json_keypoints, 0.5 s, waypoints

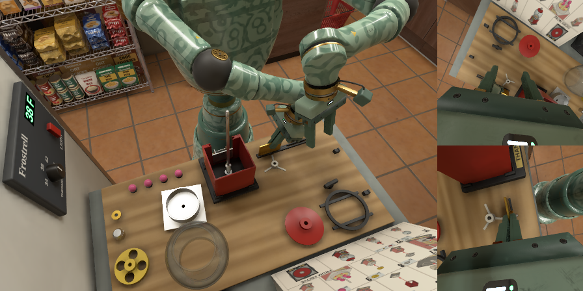R 386 39 63, 0 -42 -91, -100 1 -1, 3. L 514 73 259, 30 9 -95, 29 -96 0, 51. Base. Camera 788 -261 792, -53 15 -84, 34 94 -4
{"right": {"points": [385.5, 89.6, 172.1, 397.7, 39.3, 63.2, 374.4, 39.5, 63.0]}, "left": {"points": [477.7, 61.9, 372.5, 523.7, 38.6, 258.5, 503.3, 106.9, 258.6]}, "base": [0.0, 0.0, 0.000]}

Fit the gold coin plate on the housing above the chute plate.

{"right": {"points": [384.2, 89.2, 193.2, 393.9, 39.0, 84.2, 373.9, 39.1, 84.1]}, "left": {"points": [477.4, 61.8, 372.7, 523.5, 38.6, 258.6, 503.0, 106.8, 258.7]}, "base": [0.1, -0.1, 0.000]}
